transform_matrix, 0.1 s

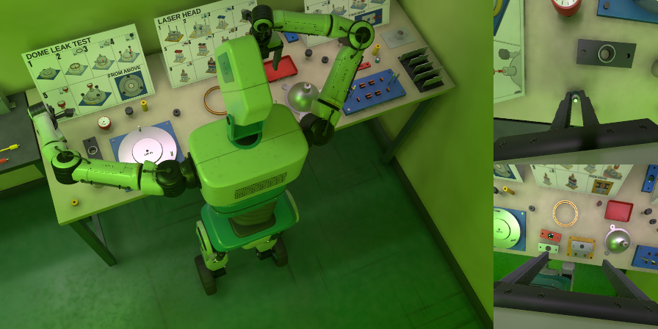R 338 -156 1196, 0 0 -100, 0 -100 0, 128. L 482 571 867, 0 0 -100, -97 -26 0, 19. Base. Camera -517 295 2506, 37 -20 -91, -38 -93 5
right matrix: 1.000 0.000 0.000 0.338 0.000 -1.000 0.000 -0.156 0.000 0.000 -1.000 1.196; gripper: 0.128
left matrix: 0.261 -0.965 0.001 0.482 -0.965 -0.261 0.002 0.571 -0.001 -0.001 -1.000 0.867; gripper: 0.019
base: 0.000 0.000 0.000

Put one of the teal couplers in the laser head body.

left matrix: 0.261 -0.965 0.001 0.482 -0.965 -0.261 0.002 0.571 -0.002 -0.001 -1.000 0.872; gripper: 0.000
